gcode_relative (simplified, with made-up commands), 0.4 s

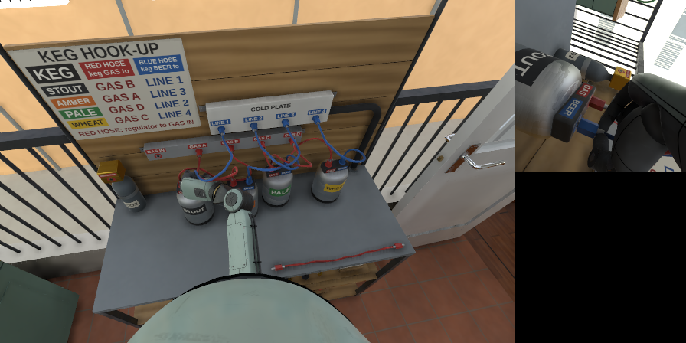R 675 170 239, 93 16 -35, -17 99 0, 0, tips 22 44 127, 25 66 130, 8 54 76, -13 52 68. Base. Camera 103 -7 947, 63 -5 -78, -9 -100 0

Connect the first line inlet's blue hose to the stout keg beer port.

G91 G1 X0.2 Y0.1 Z-0.4
